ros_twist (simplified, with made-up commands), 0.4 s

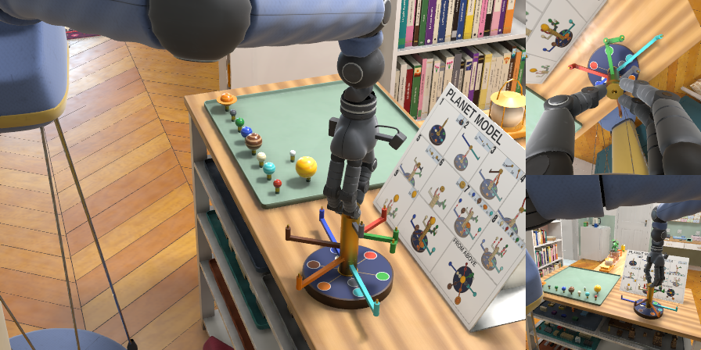R 659 -426 178, -1 -1 -100, -65 -76 1, 19, tips 0 -22 176, 15 19 178, -15 20 177. Base. Camera 273 -1669 1047, 15 83 -53, 98 -18 -1

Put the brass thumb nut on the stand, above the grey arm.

twist: {linear: {x: 0.001, y: -0.004, z: -0.001}, angular: {x: 0.00, y: -0.01, z: -1.85}}
gripper: {position: 0.005}
thumb: {thumb_x: 0.000, thumb_y: 0.000, thumb_z: 0.000}
index: {index_x: 0.000, index_y: 0.000, index_z: 0.000}
middle: {middle_x: 0.000, middle_y: 0.000, middle_z: 0.000}
cmd_vel: {linear: {x: 0.000, y: 0.000}, angular: {z: 0.000}}
